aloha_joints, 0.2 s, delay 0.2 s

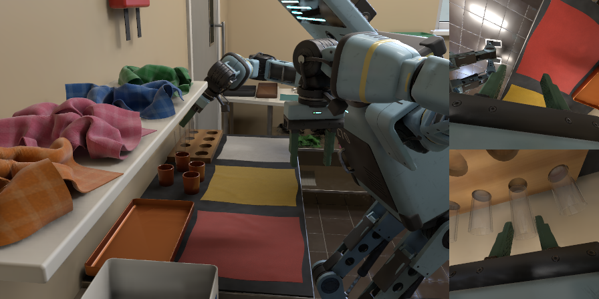R joints 124 62 -90 120 -122 83 -103, 562 -329 107, 60 -18 -78, 31 95 2, 38. L joints -8 114 63 131 120 -95 -34, 345 292 188, 0 1 -100, 100 -9 0, 59. Torso joints 388. Base. Camera 645 1041 498, -15 -93 -34, -99 16 -1
[-0.134, 1.994, 1.096, 2.281, 2.096, -1.653, -0.597, 0.54, 2.164, 1.091, -1.575, 2.088, -2.137, 1.440, -1.795, 0.35, 0.388, 0.000, 0.000, 0.000]

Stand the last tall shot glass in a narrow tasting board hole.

[-0.133, 1.993, 1.096, 2.281, 2.096, -1.653, -0.598, 0.54, 2.160, 1.088, -1.576, 2.090, -2.142, 1.440, -1.788, 0.25, 0.388, 0.000, 0.000, 0.000]
